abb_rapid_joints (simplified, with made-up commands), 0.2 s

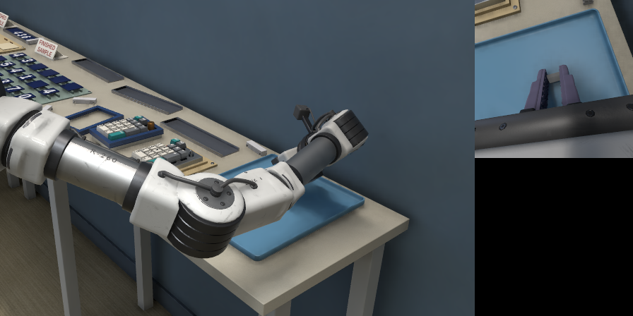R joints 44 68 -80 74 -70 81 -77, 808 84 22, -15 69 -70, 98 21 0, 17. Torso joints 627. Base. Camera 225 -798 593, 43 78 -45, 88 -47 3
MoveAbsJ [43.9,68.1,-80.5,73.7,-69.8,80.8,-77.3], v10, fine, tool0;
g_MoveTo 17.2;
Set_torso [626.8];
Set_base [0.0,0.0,0.0];

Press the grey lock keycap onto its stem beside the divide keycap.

MoveAbsJ [44.0,68.4,-80.4,74.0,-69.7,80.8,-76.2], v20, fine, tool0;
g_MoveTo 12.3;
Set_base [0.1,0.1,0.0];
